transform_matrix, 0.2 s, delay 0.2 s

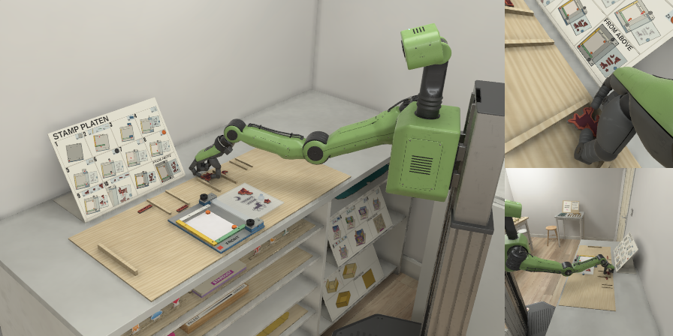R 761 -125 9, 0 0 -100, 100 6 0, 21, tips 17 22 106, 17 71 108, 6 44 67, -10 42 59. Base. Camera 84 1562 1067, 25 -84 -49, -96 -29 2
matrix: -0.064 0.998 0.000 0.761 0.998 0.064 0.000 -0.125 0.000 0.000 -1.000 0.009; gripper: 0.021; thumb: 0.017 0.022 0.106; index: 0.017 0.071 0.108; middle: 0.006 0.044 0.067; ring: -0.010 0.042 0.059
base: 0.000 0.000 0.000

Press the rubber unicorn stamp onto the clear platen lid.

matrix: -0.063 0.998 0.003 0.761 0.998 0.063 0.000 -0.126 0.000 0.003 -1.000 0.051; gripper: 0.017; thumb: 0.016 0.024 0.106; index: 0.017 0.068 0.107; ring: -0.010 0.041 0.059
